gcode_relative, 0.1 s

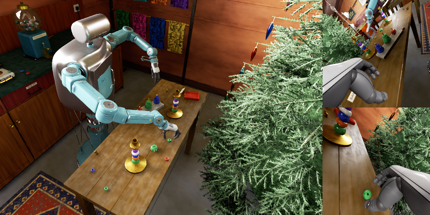R 636 -200 42, 0 -1 -100, 90 43 0, 53, tips 15 13 125, 23 80 125, 6 81 126. L 402 347 103, 0 0 -100, -62 78 0, 50, tips 15 -14 125, 24 -79 125, 6 -79 125. Base. Camera 704 -1074 1010, -12 76 -64, 98 21 6

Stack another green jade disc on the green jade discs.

T1 G91 G1 X0.0 Y0.0 Z-8.1 A0.0 B0.0 C0.0 S30.5
T1 M100 (thumb) 0.0 1.9 0.9
T1 M100 (index) 0.0 -1.7 0.0
T1 M100 (middle) 0.0 -2.0 0.8
T2 G91 G1 X0.0 Y0.0 Z0.0 A0.0 B0.0 C0.0 S50.2
